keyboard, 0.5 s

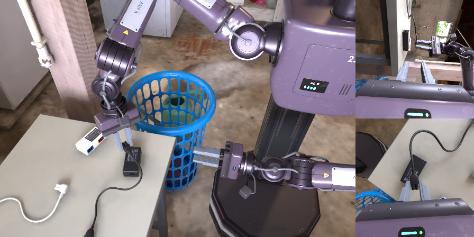R -155 659 534, 8 99 -11, -84 1 -54, 21. L 57 671 503, -97 1 24, -1 -100 1, 30. Camera 1532, 0 72 69, 100 0 0

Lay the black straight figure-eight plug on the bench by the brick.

R> a65 f49 w29 q1 x21
